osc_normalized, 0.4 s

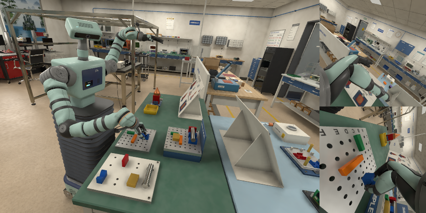R 569 -165 49, 48 9 -87, -18 98 0, 9, tips 13 25 104, 13 54 105, 6 38 53. L 446 271 534, 88 -37 -28, -39 -92 0, 81, tips 13 10 103, 18 -89 104, 3 -89 105. Base. Camera 858 -808 548, -29 87 -41, 94 34 7

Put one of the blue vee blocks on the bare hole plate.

[0.007, -0.002, -0.019, 0.000, 0.000, 0.000, 1.00, 0.000, 0.000, 0.000, 0.000, 0.000, 0.000, 0.000, 0.000, 0.000, 0.000, 0.000, 0.000, 0.000, 0.000, 0.000, -1.00, 0.000, 0.000, 0.000, 0.000, 0.000, 0.000, 0.000, 0.000, 0.000, 0.000, 0.000, 0.000]
